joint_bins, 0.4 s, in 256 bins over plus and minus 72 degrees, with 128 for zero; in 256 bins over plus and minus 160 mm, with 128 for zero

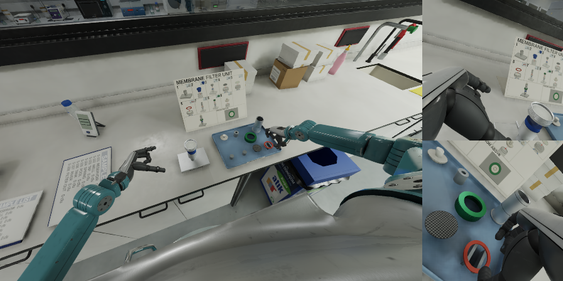R joints 20 68 -49 81 59 -24 18, 433 -489 42, 0 0 -100, 100 0 0, 32, tips 15 15 109, 16 80 109, 6 43 74. L joints 4 32 -29 114 32 -32 69, 435 81 174, 17 -85 -50, -98 -19 0, 72, tips 15 12 123, 16 -106 124, 6 -44 74. Torso joints 502. Base. Camera 92 -25 653, 59 -20 -78, -33 -95 0

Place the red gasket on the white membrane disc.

126 123 128 123 123 131 129 85 128 128 128 128 128 128 128 128 128 128 128 128 128 128 128 128 190 128 128 128 128 128 128 128 128 128 128 128 128 128
